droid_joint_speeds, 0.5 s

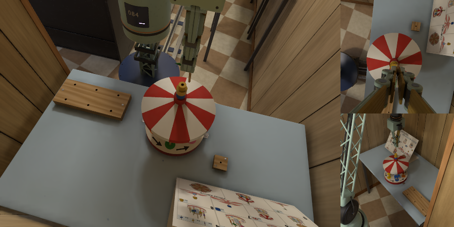R joints -28 26 104 0 49 118, 662 344 394, 1 1 -100, 100 0 1, 4. Torso joints 150. Camera 994 367 733, -48 -8 -88, -25 97 5

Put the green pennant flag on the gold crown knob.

[0.02, 0.00, 0.09, 0.00, -0.09, -0.02, 1.00, 0.000]
